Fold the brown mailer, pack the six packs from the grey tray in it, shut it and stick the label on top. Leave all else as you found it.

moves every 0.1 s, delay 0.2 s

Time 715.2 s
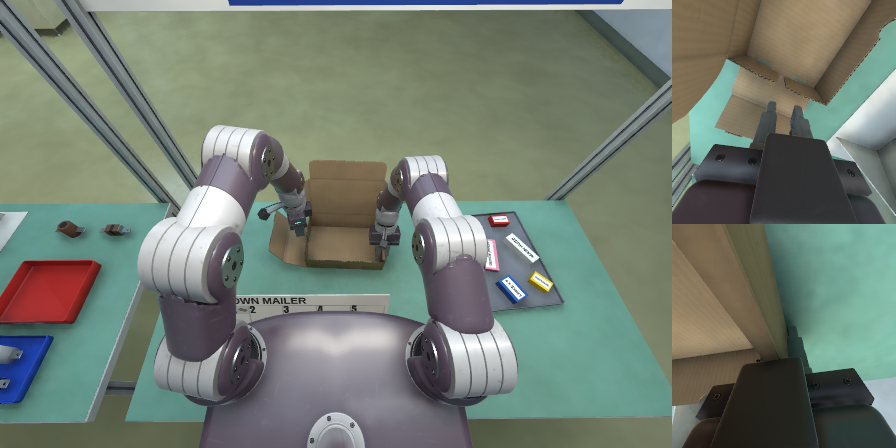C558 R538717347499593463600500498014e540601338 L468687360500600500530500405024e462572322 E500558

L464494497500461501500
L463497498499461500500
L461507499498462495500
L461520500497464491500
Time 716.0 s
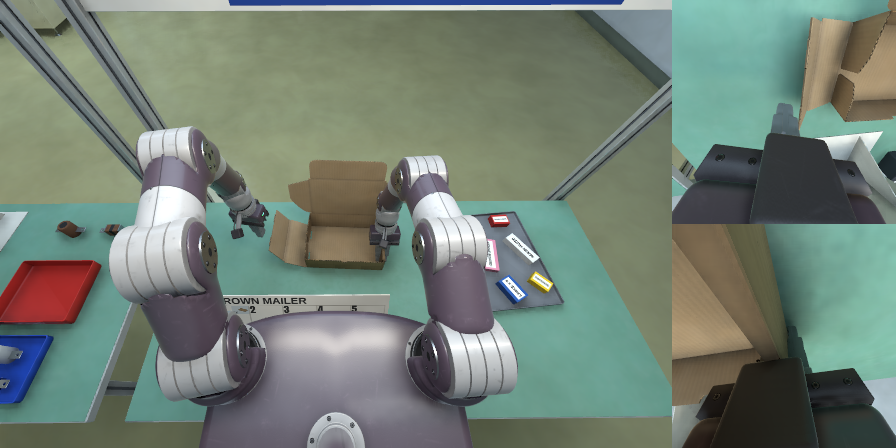C558 R538717347499593463600500498014e541601338 L438691358514599498598486484000e438575323 E500558

L511518499
L505506499501500499500
hold
hold
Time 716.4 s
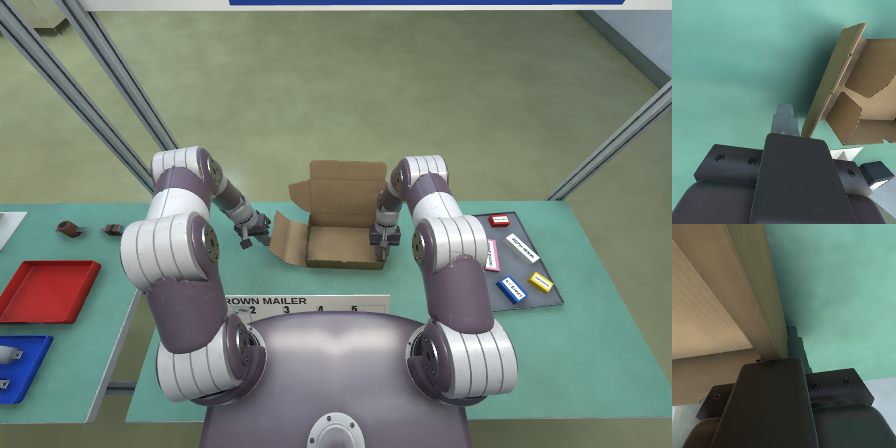C558 R538717346499593463600500498014e541601337 L441705357523597499597477499000e435587326 E500558

hold
hold
L501500501
hold
hold
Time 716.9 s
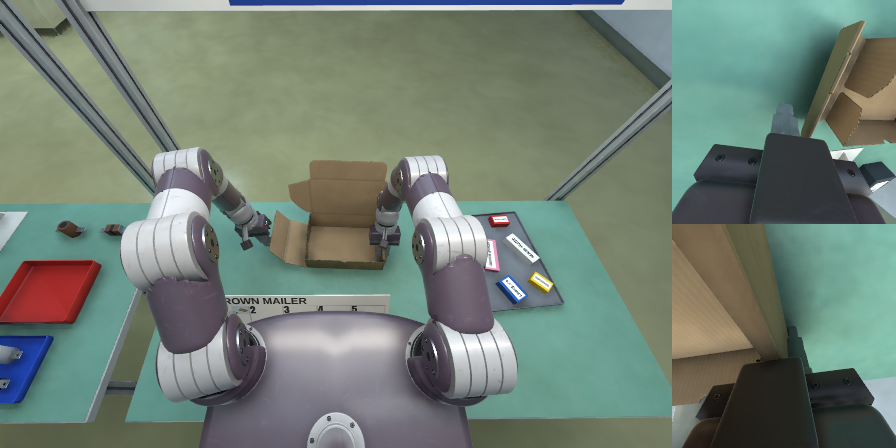C558 R538717346499593463600500498014e541601338 L441705358523597499597477498000e435587326 E500558

hold
L510496499500500500514
L518493499500500500525
L519490499
L516488499500500501517
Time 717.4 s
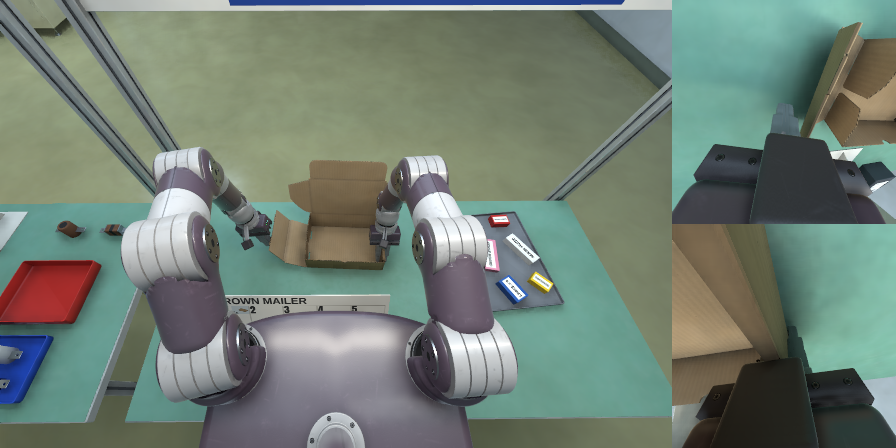C558 R538717346499593463600500498014e541601338 L443705358523597499597477498013e437587326 E500558

L514486499500500502500
L515484499500500502521
L520483499500500503500
L526484499500500504515
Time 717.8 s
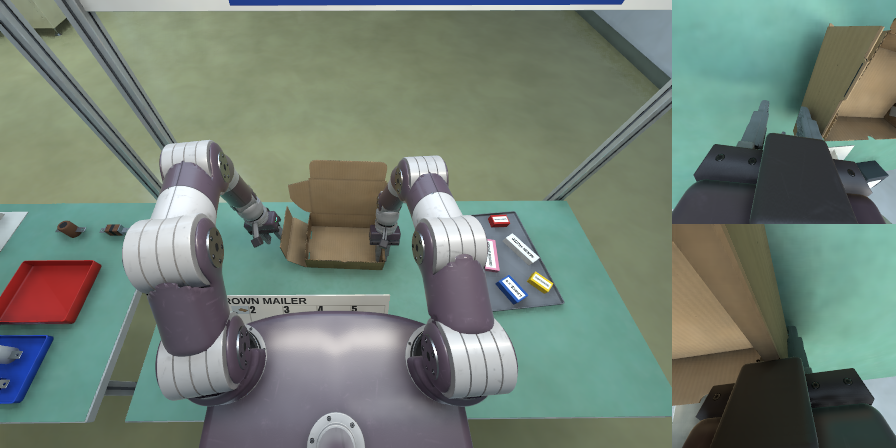C558 R538717347499593463600500498014e541602338 L450700358521598500598479498042e442582325 E500558

L532488499499500504500
L533492499499500505504
L529498499500500505500
L524502499500500504500
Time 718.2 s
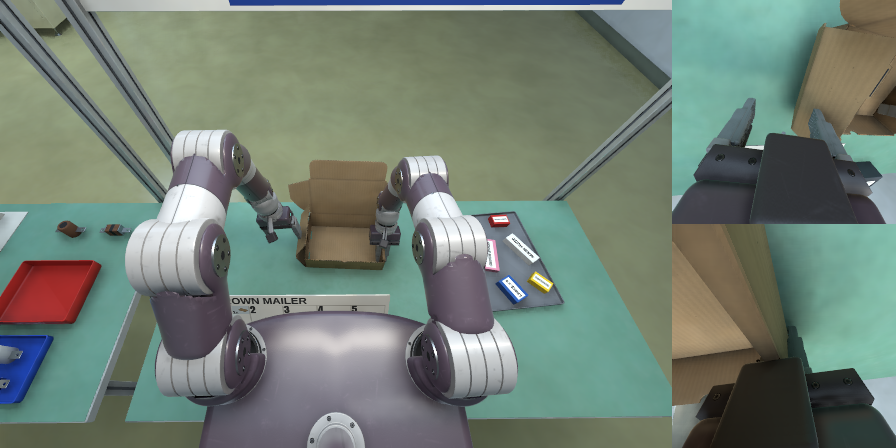C558 R538717347499593463600500498014e541602338 L461693358516599500599484498078e452575324 E500558

L521507499500500502500
L519511499
L518515499
L515517499500500500503
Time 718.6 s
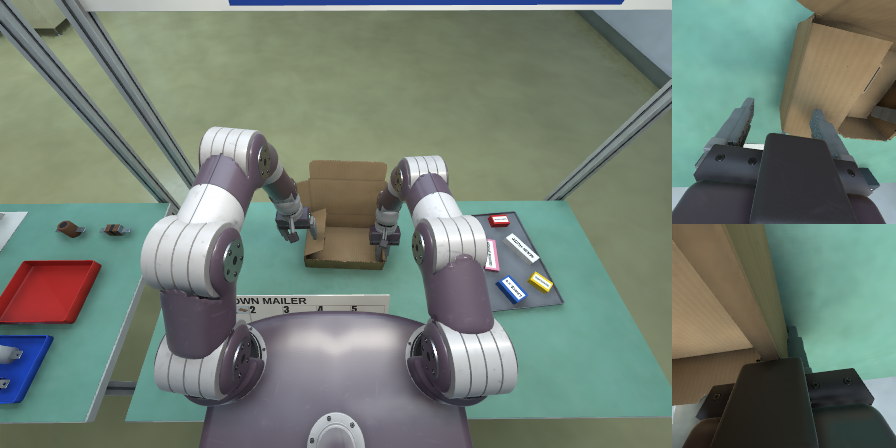C558 R538717347499593463600500498014e541601338 L470693357510600500600490499082e461575324 E500558

L511516499500501500503
L507513500500500500480
L504508500500500499500
L502502500500500498460
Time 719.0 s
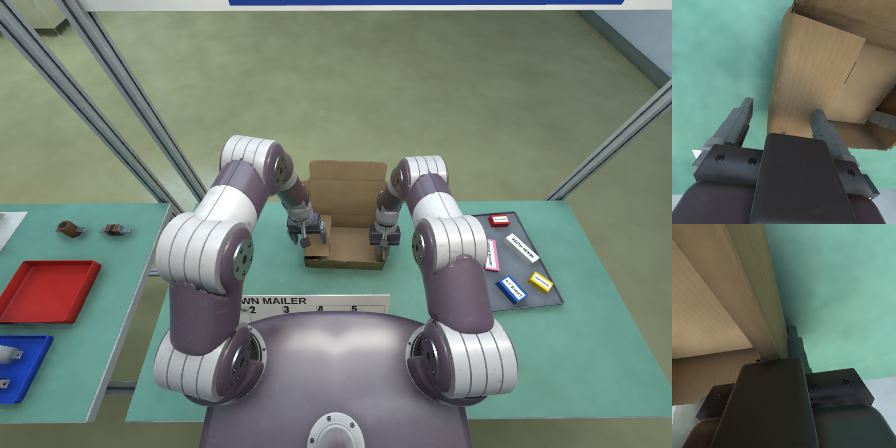C558 R538717346499593463600500498014e541601338 L478701357509600500600491498085e466581326 E500558

L501500499500500498500
L501499500500500498500
hold
hold
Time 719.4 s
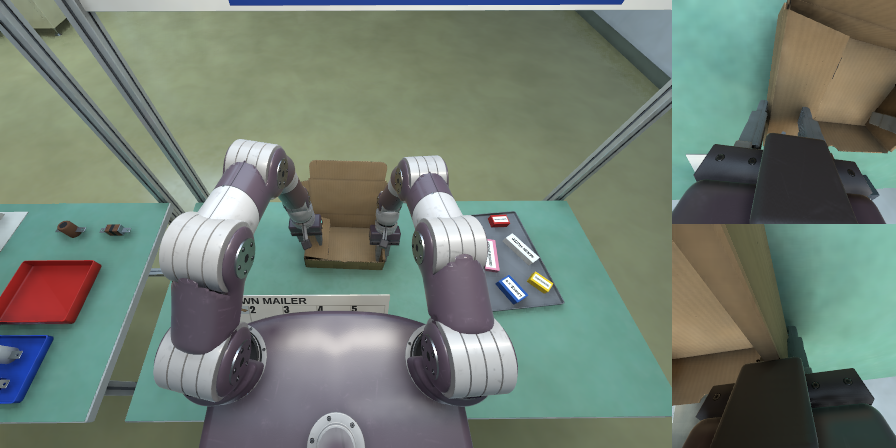C558 R538717347499593463600500498014e541602338 L479703357512599500599488498046e466583327 E500558

hold
L501499500500500500496
L501499500500500500506
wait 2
L501500500
hold
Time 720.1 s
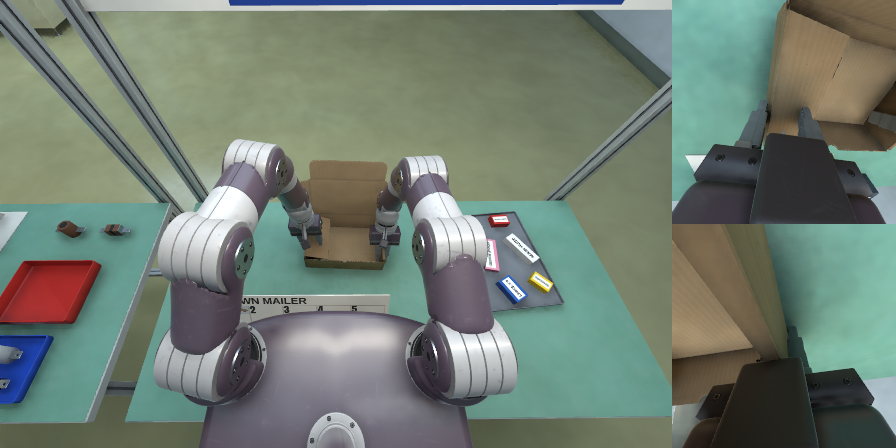C558 R538717347499593463600500498014e541602338 L479703357512599500599488498046e466583326 E500558

hold
hold
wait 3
L501501500
L500503500
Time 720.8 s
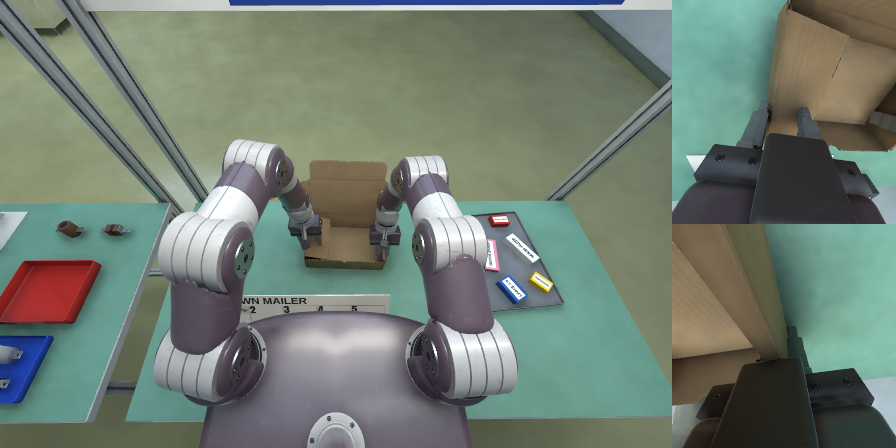C558 R538717347499593463600500498014e541602338 L479703357512599500599488498043e466583327 E500558

L500505500
L501505500
L501506500
L501507500
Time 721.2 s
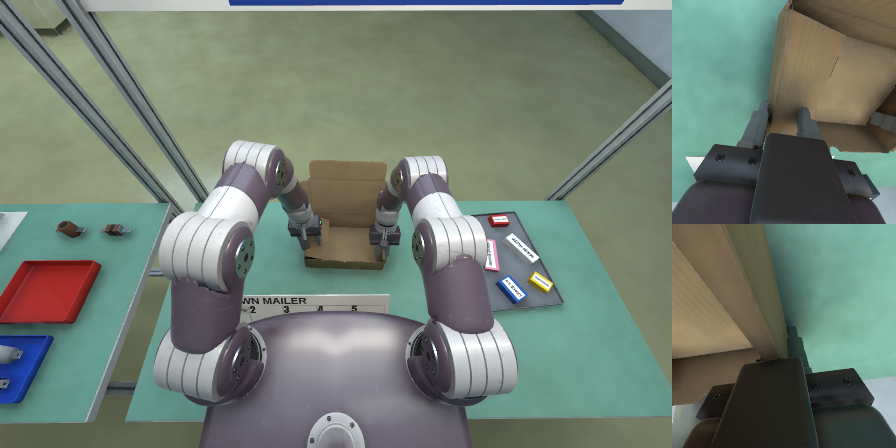C558 R538717347499593463600500498014e541602338 L479704357512599499599488498043e465584327 E500558

L502507500
L502507499
L502507499
L502508499500500500500
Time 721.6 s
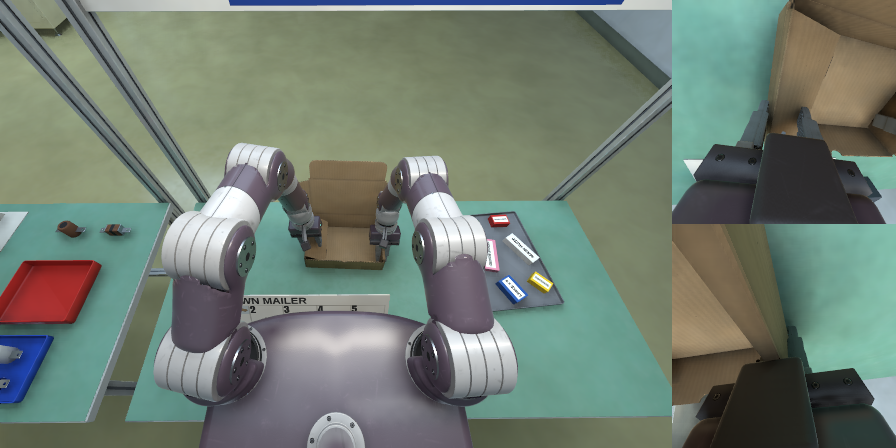C558 R538717347499593463600500498014e541602338 L479706358512599500599488498043e466586328 E500558

L502508499500500501500
L502508500500499502500
L502507500501499503500
L502506500501500503500
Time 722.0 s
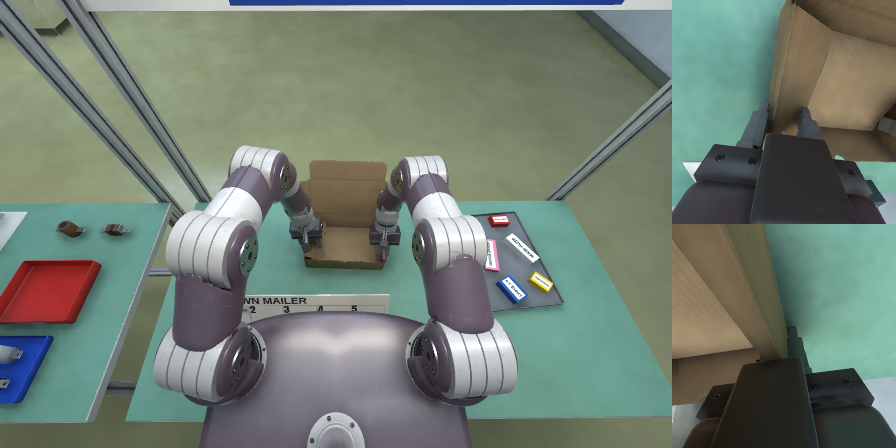C558 R538717347499593463600500498014e541602338 L479708357510599499599490498043e466588328 E500558

L502506500500500503500
L502506500500499503500
hold
hold
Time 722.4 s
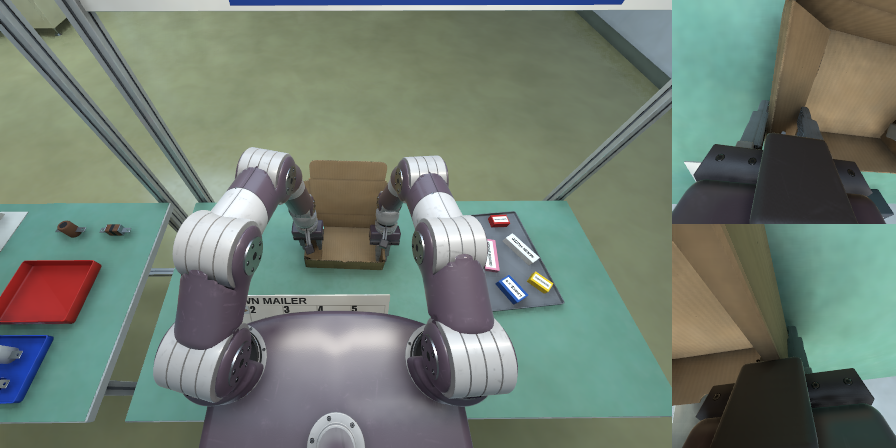C558 R538717347499593463600500498014e541602338 L479711357505600500600495498044e469590329 E500558

hold
L500504497494500501490
L497507495489500503500
L495508493487500503490
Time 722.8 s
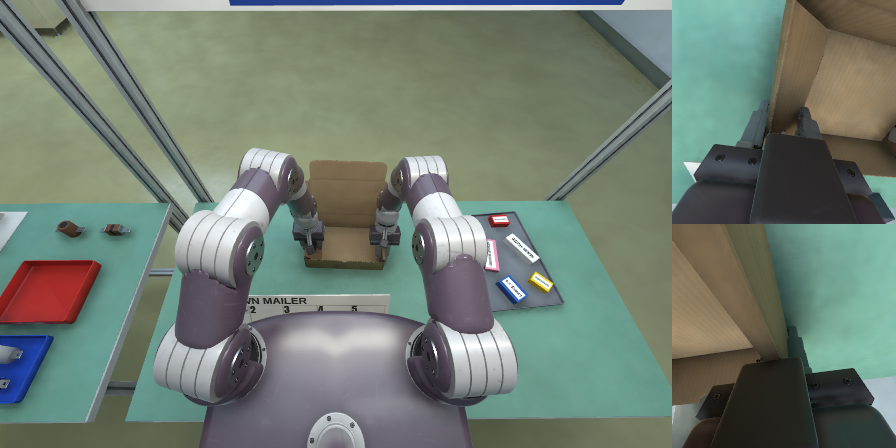C558 R538717347499593463600500498014e541602338 L479711357504600499600496498044e470590329 E500558

L496507492485500502490
L495505490485500501479
L496504489485500501490
L499504488487500501491
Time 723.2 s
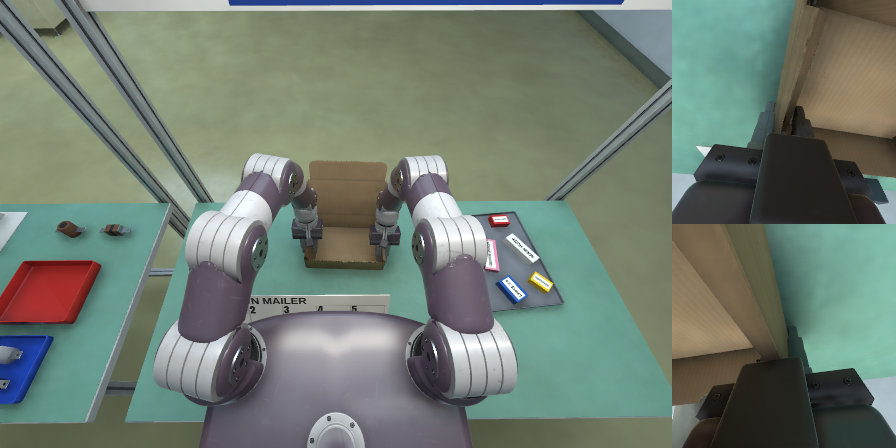C558 R538717346499593463600500498014e541601338 L476713355501598478600499498022e468596332 E500558

L498504490489500501489
L499503492492500501500
L499504493495500501500
hold
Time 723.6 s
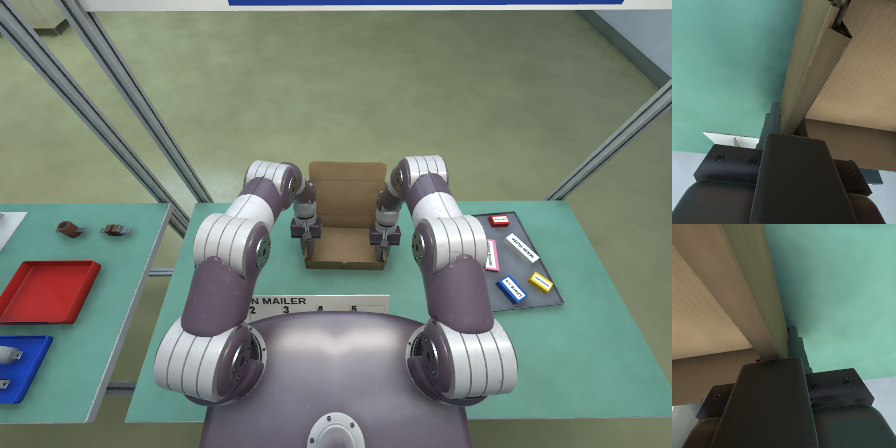C558 R538717346499593463600500499014e540601337 L475714352501593462600499498015e467603334 E500558

hold
hold
L500504494499500500504
L500505494
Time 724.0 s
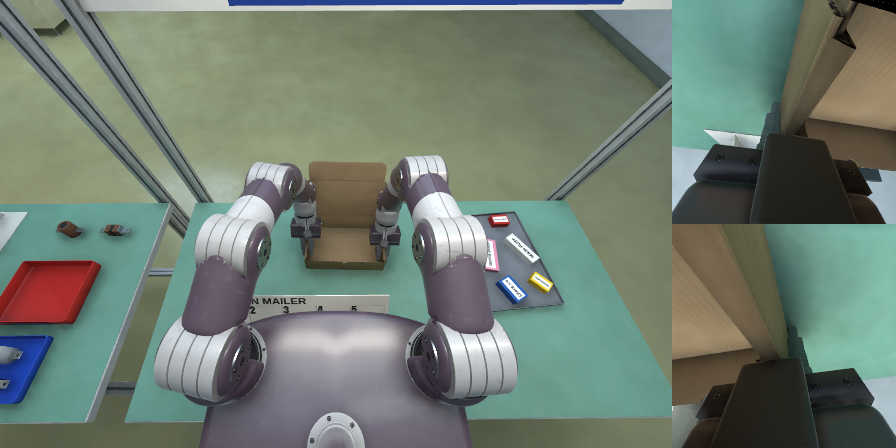C558 R538717346499593463600500499014e540601337 L475714352500592460600499499014e467604334 E500558

R499504497 L500506494499500500505
L500509494
L500512494499500501507
L500513494
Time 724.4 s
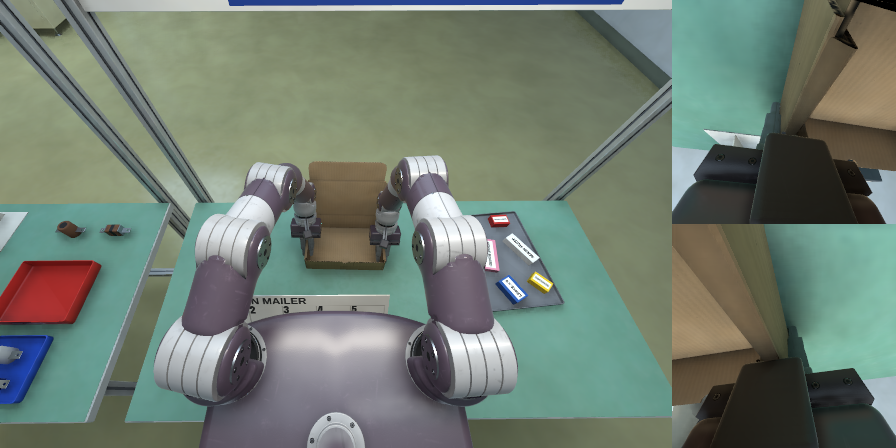C558 R538717346499593463600500499014e540601338 L475714352500592460600499498014e467605335 E500558

L500512495499500500508
L500512496
L500512495
L500513494
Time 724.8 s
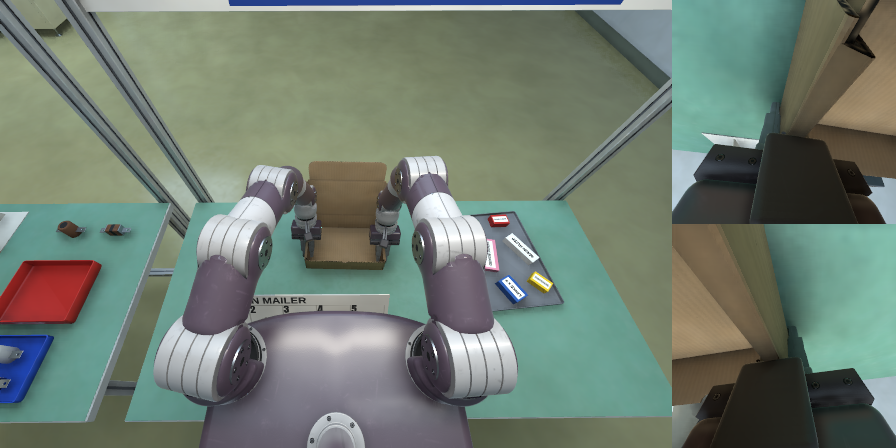C558 R538717347499593462600500499014e540602338 L474716352500592462600500498015e467606335 E500558

L500514494
hold
hold
hold
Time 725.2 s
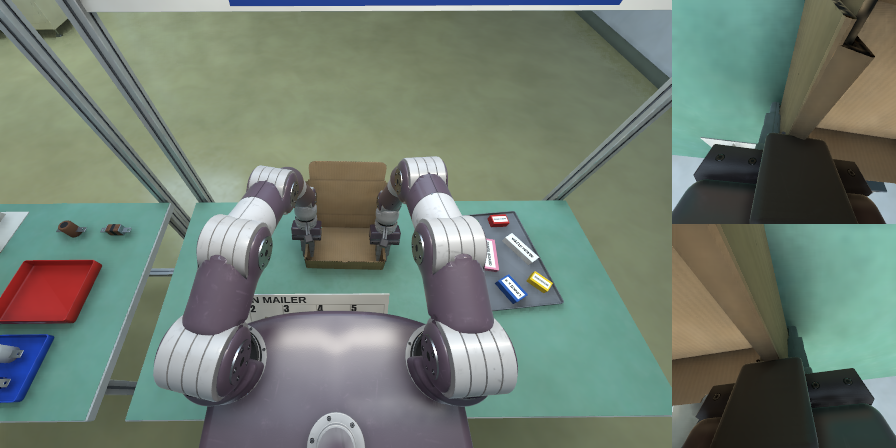C558 R538717348499593462600500499014e540602339 L475718353500594465600500498015e467607336 E500558

L500505492
L500499492
L500494492
L500492493494499500504
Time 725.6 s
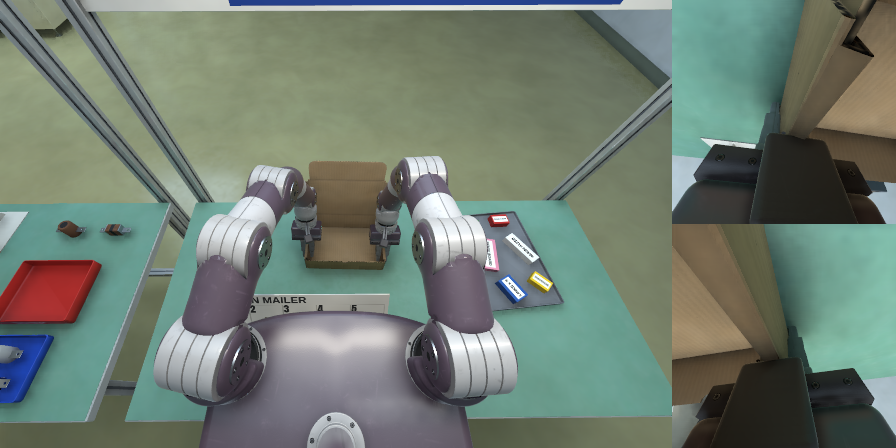C558 R538717347499593463600500499014e541602338 L475717353500594465600500498015e467606335 E500558

L500494495
L500497497498500499504
hold
hold
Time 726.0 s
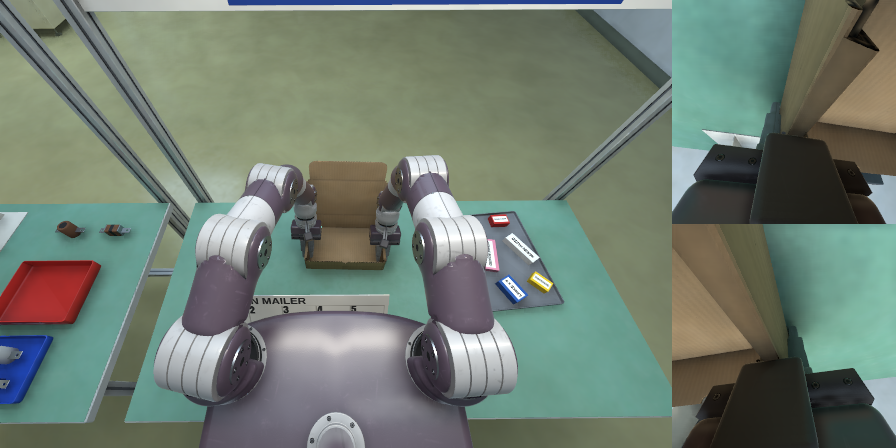C558 R538717346499593463600501499014e540601337 L474715351499592460600500499014e467605335 E500558

L500499498499500499492
hold
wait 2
L500498499499500499504
L500499499
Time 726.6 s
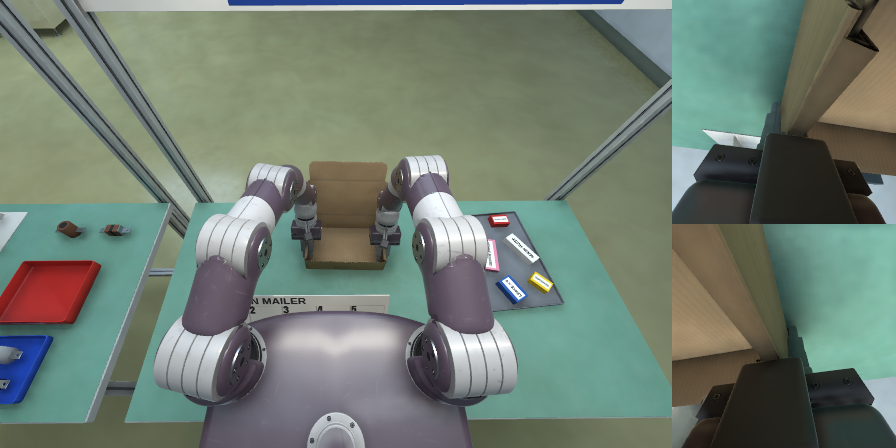C558 R538717346499593463600501499015e540601337 L474715350499592460600500499013e467605334 E500558

hold
hold
L500500498499500499505
L500503498
L500506498499500499508
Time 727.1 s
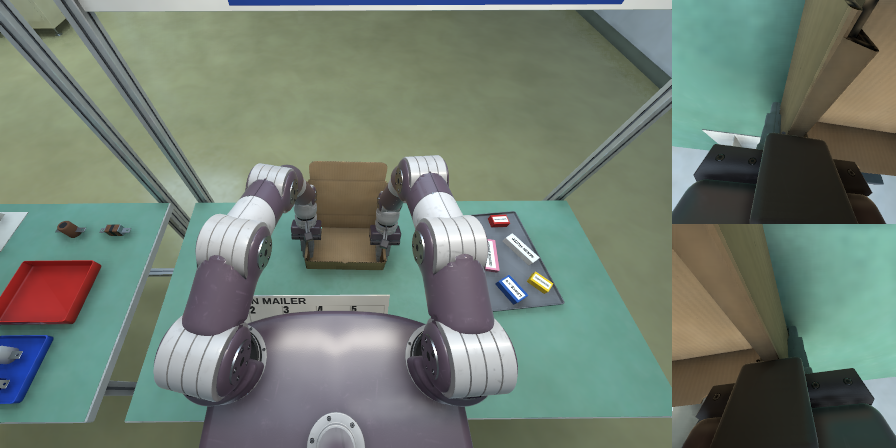C558 R538717346499593463600501499015e541601337 L475715351499592460600500499013e467605334 E500558

L500507499
L500509499499500500509
L500511498498500500500
L500511497
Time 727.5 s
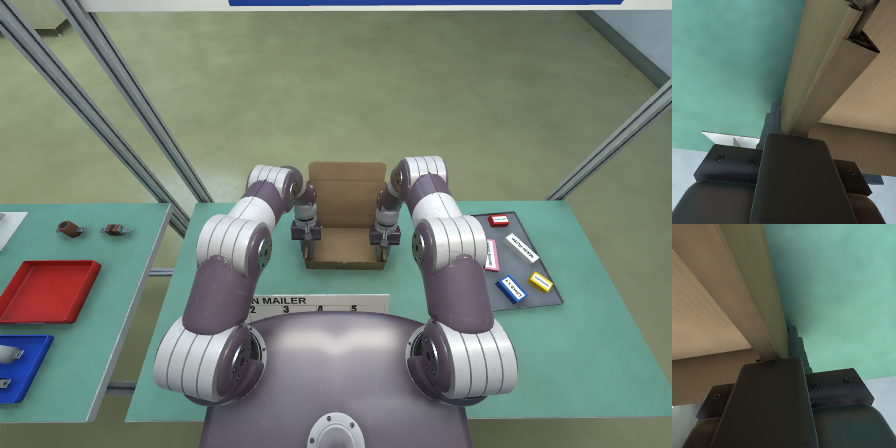C558 R538717347499593463600500499015e540602338 L474716351500592461600499499014e467606335 E500558

L500512497
L500512496
L500512495
L499511495
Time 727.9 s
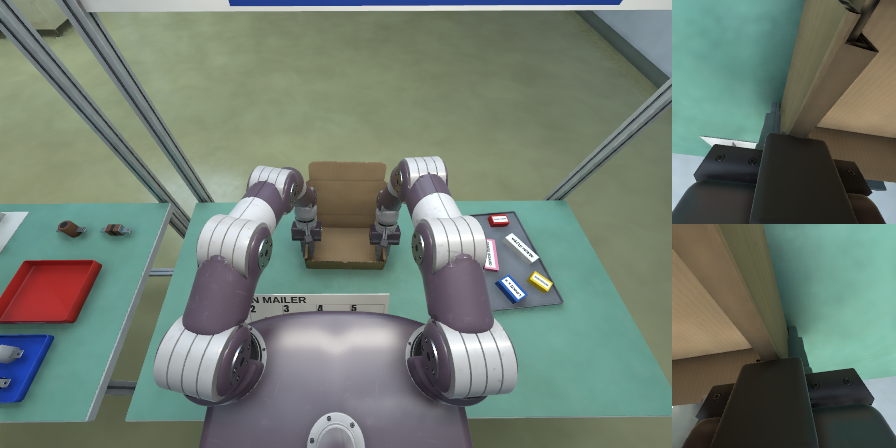C558 R538717348499593462600500499015e540602339 L475718353500593465600500498015e467607336 E500558

hold
hold
hold
R499506497496501500490
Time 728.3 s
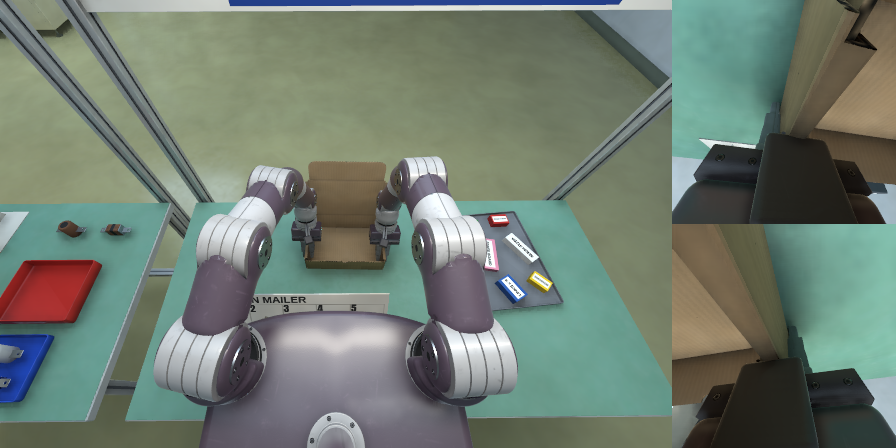C558 R538717348499593462600500499014e540602339 L474718353500594466600500498015e467606336 E500558

R499507497496501500514
R498509497
R498511497496501501504
R499511496
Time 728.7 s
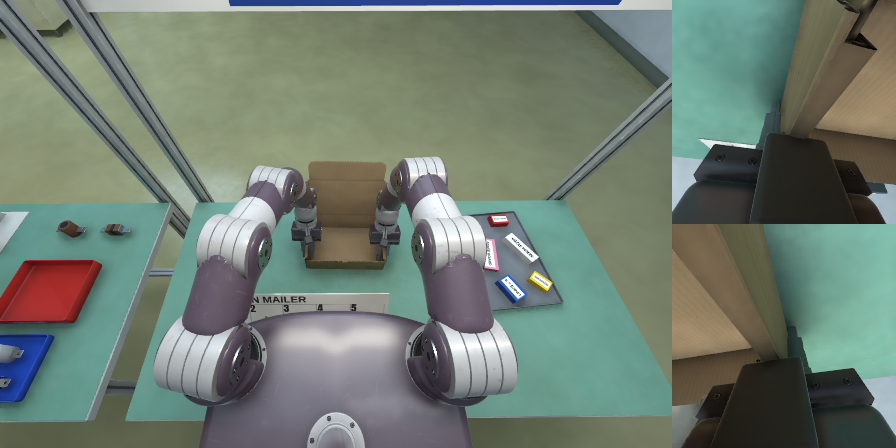C558 R538717348500593462600500499013e540603339 L475718353500594466600500498015e467607336 E500558

hold
hold
R500511495 L500512495492500500514
R500512495493500499500
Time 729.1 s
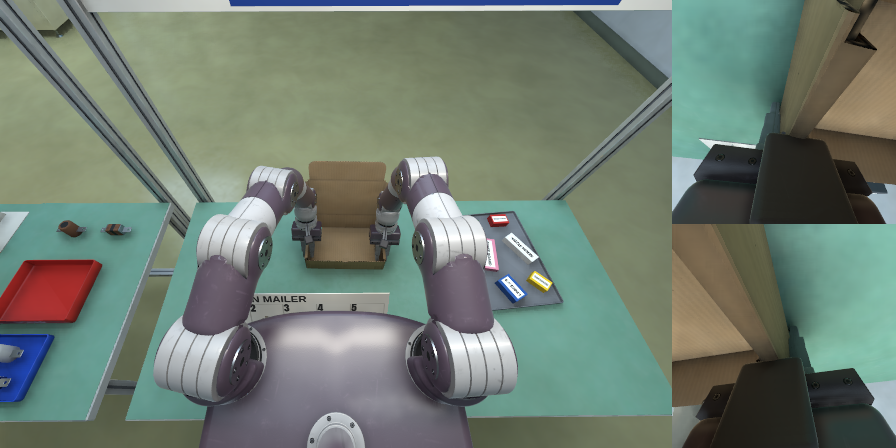C558 R538718349498594465600501498017e541602339 L475718353500594466600500498015e467607336 E500558

R500513495 L499513494492500500489
R500514495 L499514494
R500514494
L499513493490500501500
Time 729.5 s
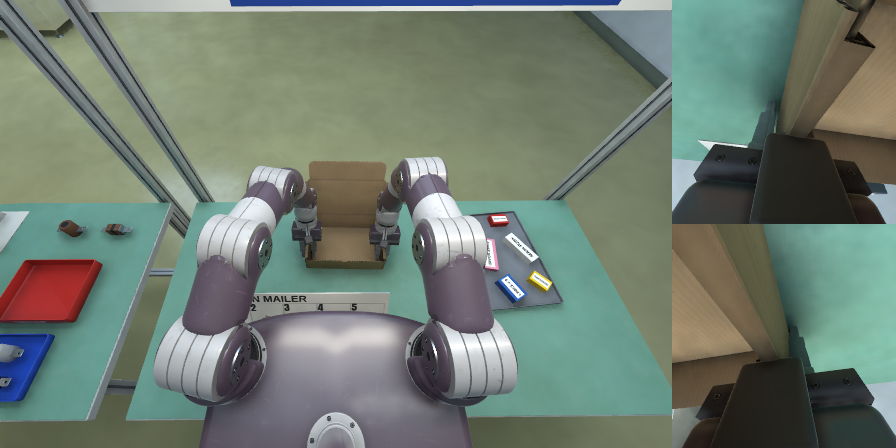C558 R538718349499594466600501498017e541602340 L475718354500594467600499498017e467607337 E500558

hold
hold
hold
R500506493490500500495 L499506493490500501495
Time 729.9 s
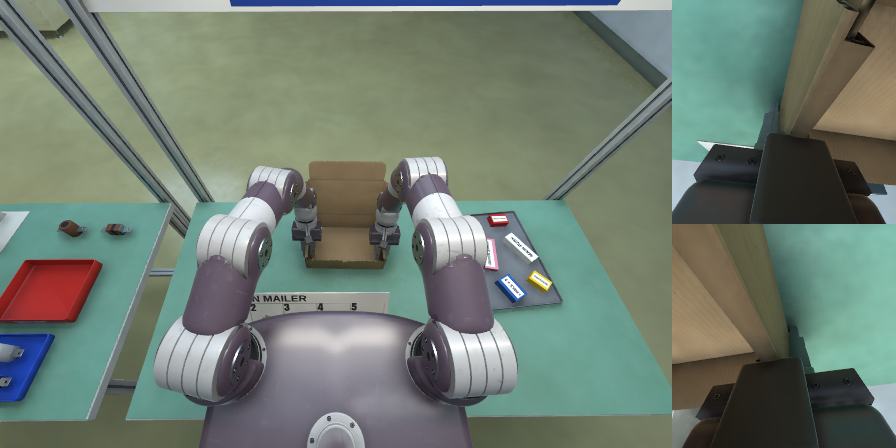C558 R538718350499594467600501498017e541602340 L475718355501595467600499499017e467607337 E500558

R500499493490500500492 L499500493490500501492
R500495494 L499496493
R498492494493500500500 L500493493
R498493494 L500494493
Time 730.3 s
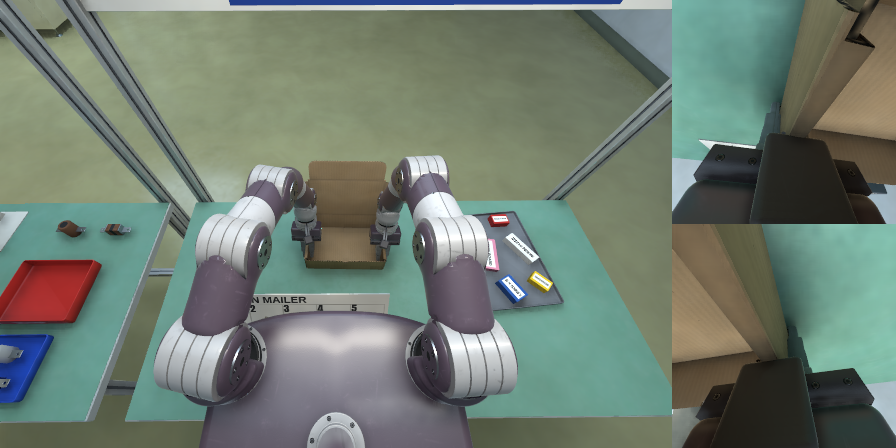C558 R539718348499594466600501498014e541601339 L475718353500594466600499498014e467605335 E500558

R498496494496500500495
R497498494 L498498493
R495500492 L496500490
R492500488 L493501485499499499500
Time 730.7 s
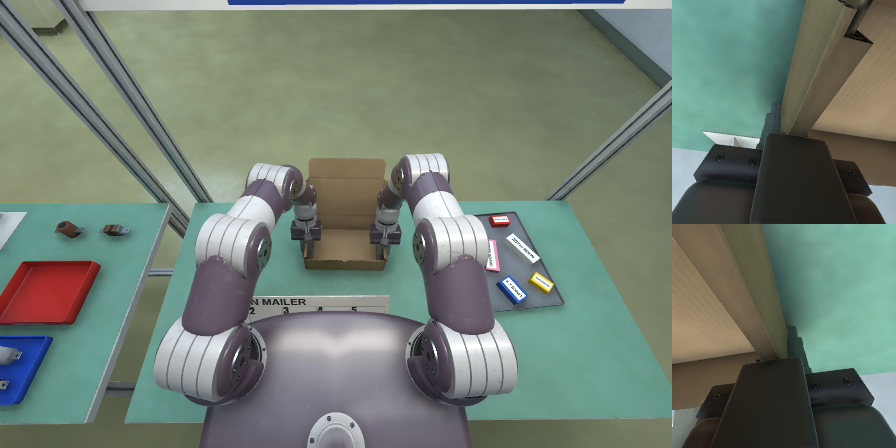C558 R538715345499592460600500498014e541600337 L474715350499592460600500498014e467605334 E500558

R489500484500499500500 L490500481
R487500482 L489500478498499500500
R487500482499499500500 L489500478498499500500
R489500485499499501500 L490500480498499500500
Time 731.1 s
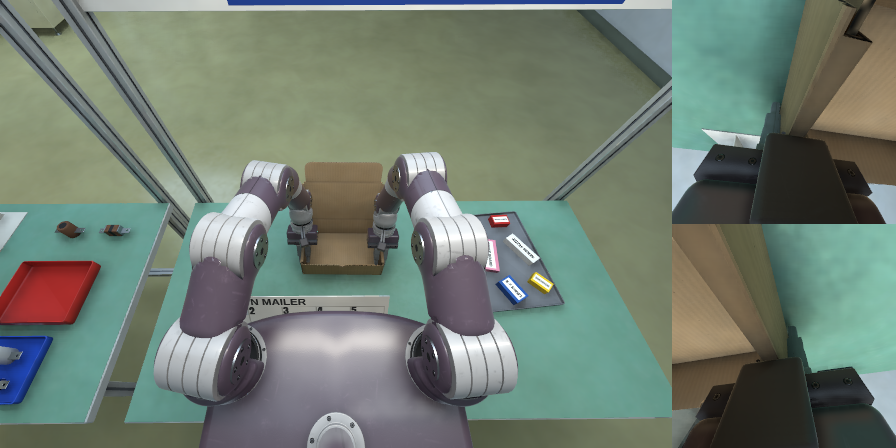C558 R535715340500592460600500499013e538598336 L471716345501592461600499499014e465602333 E500558

R491500488 L493500484498499500500
R495500492 L496500490
R497500497500500500500
hold
